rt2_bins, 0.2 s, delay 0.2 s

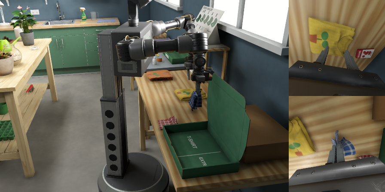R 460 -5 960, 0 0 -100, 34 -94 0, 3. L 422 265 951, 10 -11 -99, 94 34 5, 50. Base. Camera 459 -1657 1658, -19 89 -41, 98 20 -2

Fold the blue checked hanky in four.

0 129 115 128 128 128 128 255 128 128 128 128 128 128 139 128 128 128
